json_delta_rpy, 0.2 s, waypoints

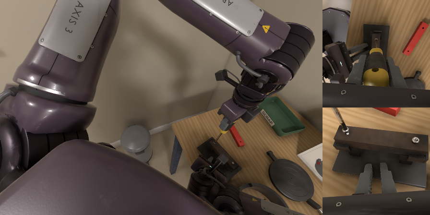R 385 -15 884, 73 -6 -68, -8 -100 0, 13. L 440 19 1083, 0 0 -100, 93 -37 0, 33. Base. Camera 111 43 1507, 48 35 -80, 60 -80 0

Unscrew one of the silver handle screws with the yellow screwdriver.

{"right": {"position": {"x": 0.1, "y": -1.5, "z": -8.4}, "rotation": {"roll": -0.1, "pitch": 0.9, "yaw": 0.1}}, "left": {"position": {"x": -0.2, "y": 0.0, "z": -1.7}, "rotation": {"roll": 0.0, "pitch": 0.1, "yaw": 24.0}, "grip": 0.00}, "base": {"forward": 0.0, "left": 0.1, "turn_left": 0.0}}
